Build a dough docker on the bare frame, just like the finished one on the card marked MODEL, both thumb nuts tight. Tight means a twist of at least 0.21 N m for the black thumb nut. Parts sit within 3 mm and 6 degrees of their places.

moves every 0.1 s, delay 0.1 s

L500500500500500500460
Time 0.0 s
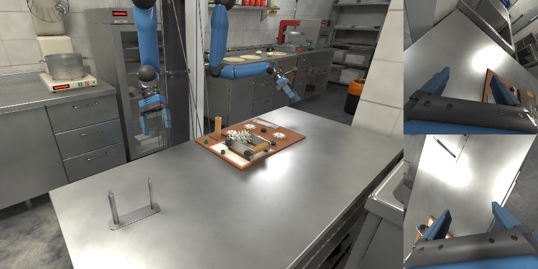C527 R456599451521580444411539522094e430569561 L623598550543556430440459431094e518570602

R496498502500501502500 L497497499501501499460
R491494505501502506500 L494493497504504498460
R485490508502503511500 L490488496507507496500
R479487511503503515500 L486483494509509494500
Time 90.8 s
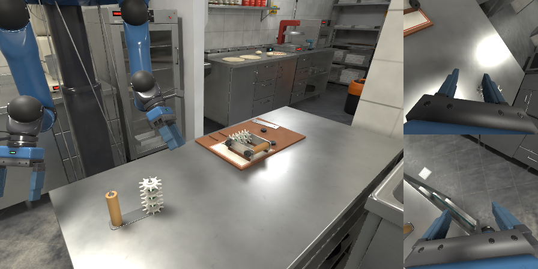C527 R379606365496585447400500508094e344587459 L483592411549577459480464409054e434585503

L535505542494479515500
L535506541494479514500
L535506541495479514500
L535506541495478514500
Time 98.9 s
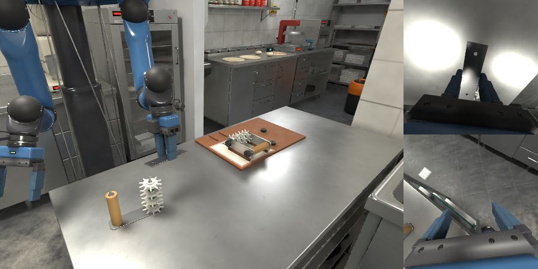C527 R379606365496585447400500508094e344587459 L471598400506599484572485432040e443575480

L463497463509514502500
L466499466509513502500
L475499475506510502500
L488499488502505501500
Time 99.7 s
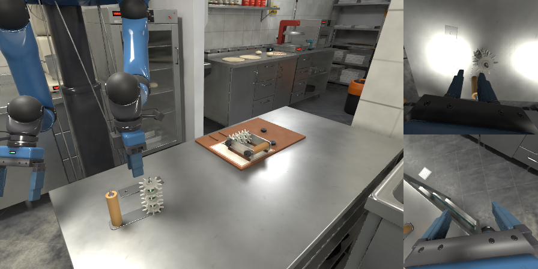C527 R379606365496585447400500508094e344587459 L454597383500600499554499416033e439559459

hold
L498500506497500499521
L497500514493500499500
L495503526489500498500
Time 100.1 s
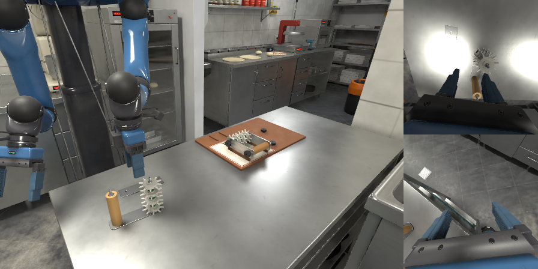C527 R379606364496585447400500508094e344587459 L453597384501600496554496416054e439561461

L494508535487500498500
L493521537491500499500
L494534533498500500500
L496541522507500501500
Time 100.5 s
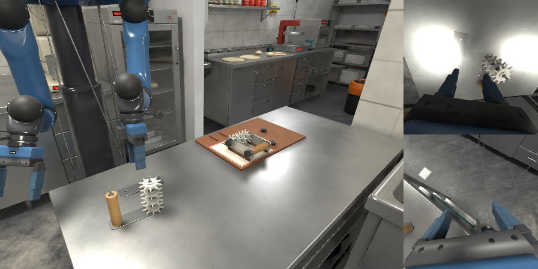C527 R379606365496585447400500508094e344587459 L450603399504598481554482418054e435576480

L498542512513500502500
L499533505513500502500
L499520503510500502500
L500508502
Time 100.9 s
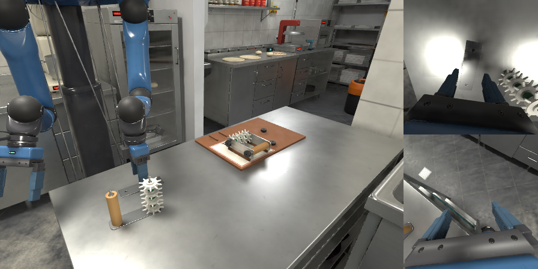C527 R379606364496585447400500508094e344587459 L449619404501600497554497416054e435578483

L500502502
hold
hold
L500507500500501500500
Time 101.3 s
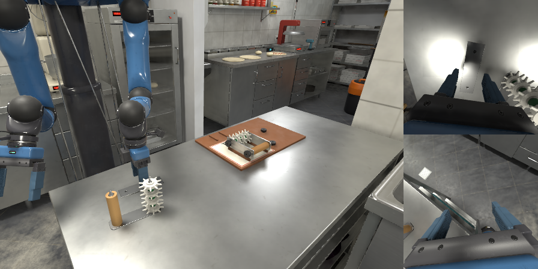C527 R379606365496585447400500508094e344587459 L449621404500600500554500416054e435577482

L499514501
L499516502
L500514501
L500508500
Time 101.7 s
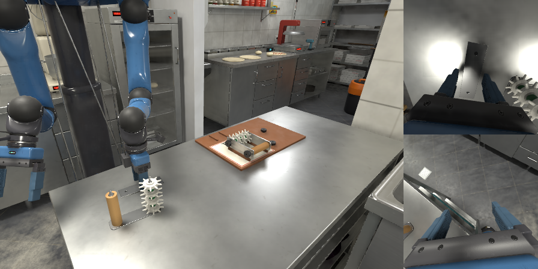C527 R379606365496585447400500508094e344587459 L449627405500600500554500416054e435577483

hold
L500500500
hold
L500499500500500500480
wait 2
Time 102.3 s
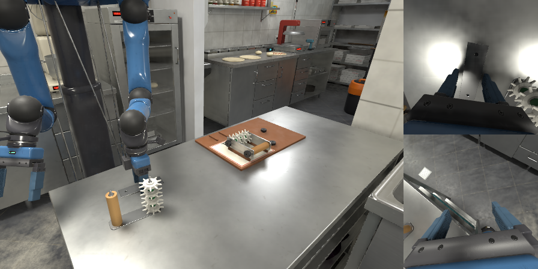C527 R379606365496585447400500508094e344587459 L449628405500600500554500416054e435578483

L500500500
hold
hold
L500499500500500500493
L500492500
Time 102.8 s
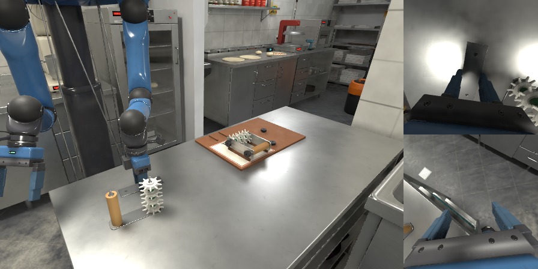C527 R379606365496585447400500508094e344587459 L449628405500600500554500416040e435577483

L500483500
L500471498497500499500
L501461495493500499500
L501456490489500498500
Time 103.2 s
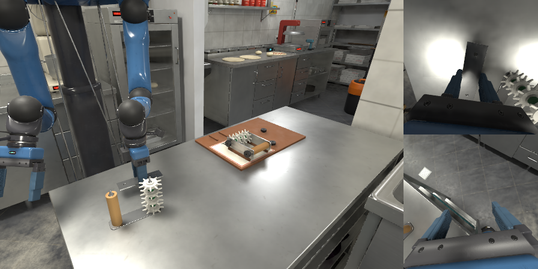C527 R379606365496585447400500508094e344587459 L449618404501600496554496416039e435577483

L502456483487500498500
L504459475491501499500
L505464467498501500500
L505474461507500501500
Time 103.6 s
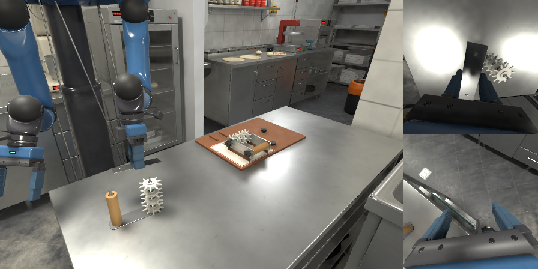C527 R379606365496585447400500508094e344587459 L450602397503598482553483417039e435576480

L505485462512500502500
L503497475511500502500
L501506490508500501500
L500506498504500500500
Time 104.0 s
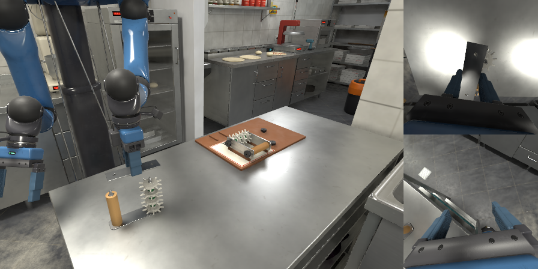C527 R379607364496585447400500508094e344587459 L453596382500600498553498415039e439560460

hold
L500499502500500500500
L500500501
L500500498
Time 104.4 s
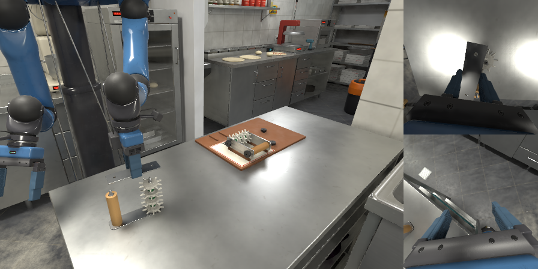C527 R379606365496585447400500508094e344587459 L453597382500600500553500415039e439558458

L500500491
L499500485
L499500483
L499500485
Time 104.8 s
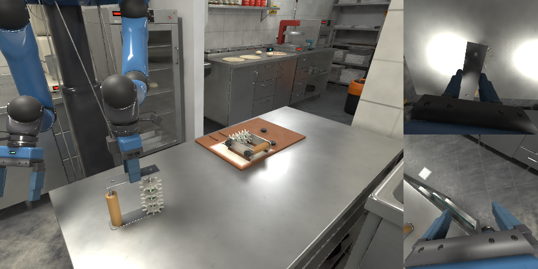C527 R379606365496585447400500508094e344587459 L453597377500600500553500415039e439555455

L500500490
L500500494
L500501497
L500502499
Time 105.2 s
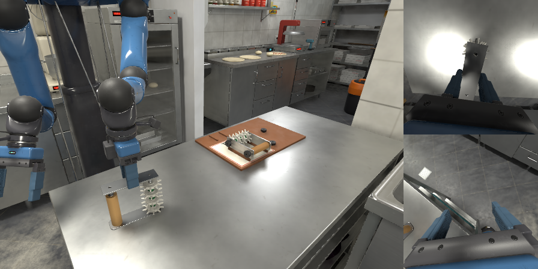C527 R379606365496585447400500508094e344587459 L453598373500600500553500415039e440550451

L500503500
L500504501
L500505501
L500505501
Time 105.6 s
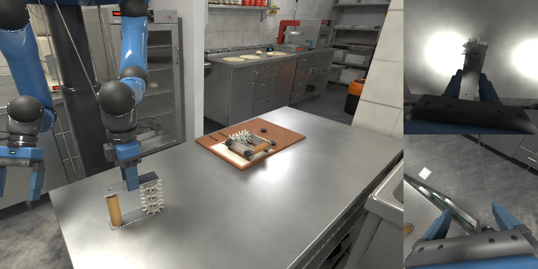C527 R379606365496585447400500508094e344587459 L453599373500600500553500415039e439550451

L500505500
L500505500
hold
hold
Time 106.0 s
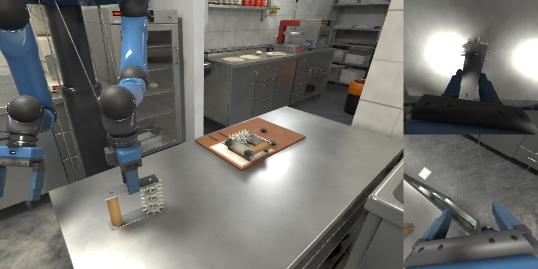C527 R379606365496585447400500508094e344587459 L453602373500600500553500415039e440550451

hold
L500501501500499500514
L500501501500499500511
hold
hold
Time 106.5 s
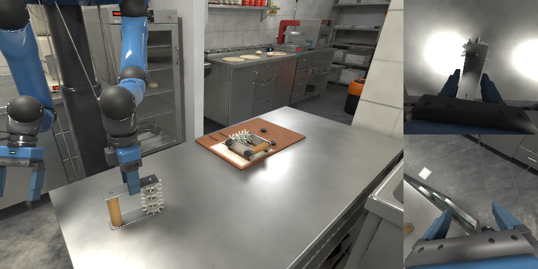C527 R379606365496585447400500508094e344587459 L453602373500600500553500416053e439550451

hold
hold
hold
hold
L503494502
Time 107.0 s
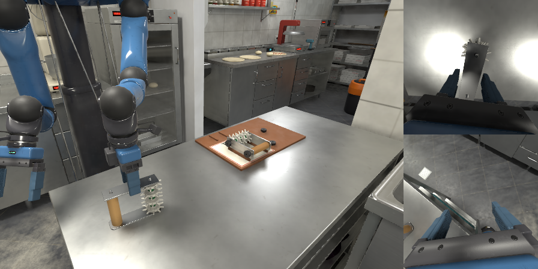C527 R379606365496585447400500508094e344587459 L453602373500600500554500416050e439550451

L508488506499498500500
L520488514497492500500
L531492522496487500500
L538494525496484499500
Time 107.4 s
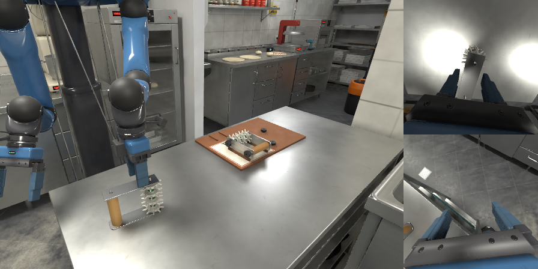C527 R379606364496585447400500508094e344587459 L457598376500600498558498419050e441554455

L540496526496483499500
L540498527495483499500
L539499527495483499500
L539500527496483499500
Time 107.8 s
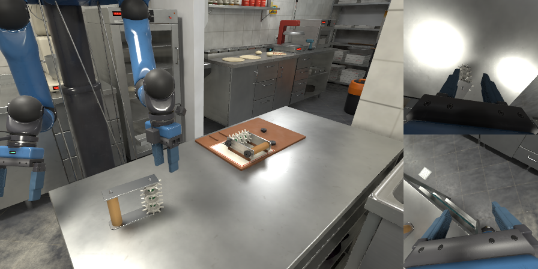C527 R379606365496585447400500508094e344587459 L477596389504599490579491439050e448563465

L540500527496483499500
L541501528497483500500
L541501528497483500500
L540501528497483499500
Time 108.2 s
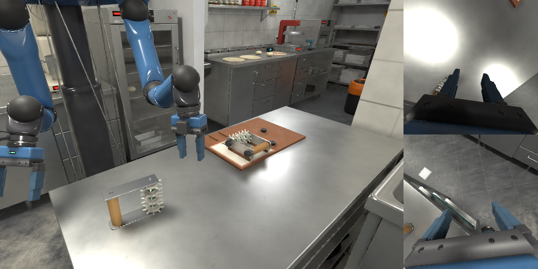C527 R379606365496585447400500508094e344587459 L494597402507599485592487463050e453568474

L540501528497483499500
L540501529498483500500
L541502529499483500500
L541502529499483500500
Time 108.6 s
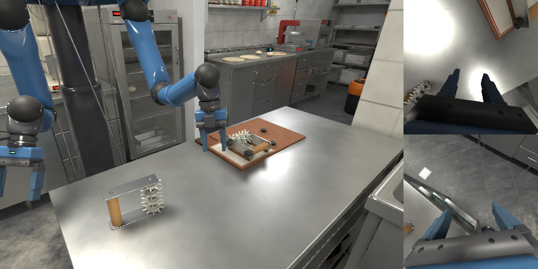C527 R379606365496585447400500508094e344587459 L512597415512598484598486488050e459571482

L541503530499483501500
L540503530499482501500
L540503530500482501500
L540503530500483502500
